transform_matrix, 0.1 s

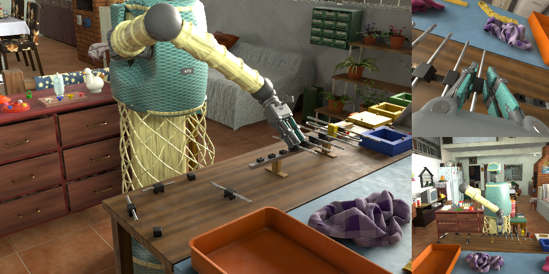R 730 148 110, 77 10 -63, 13 -99 0, 21. Base. Camera 1850 -865 706, -80 47 -37, 50 87 0
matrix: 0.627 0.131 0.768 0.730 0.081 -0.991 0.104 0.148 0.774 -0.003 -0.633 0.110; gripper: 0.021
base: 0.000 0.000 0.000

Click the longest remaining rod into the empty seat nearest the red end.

matrix: 0.627 0.131 0.768 0.730 0.082 -0.991 0.103 0.148 0.775 -0.001 -0.632 0.110; gripper: 0.042
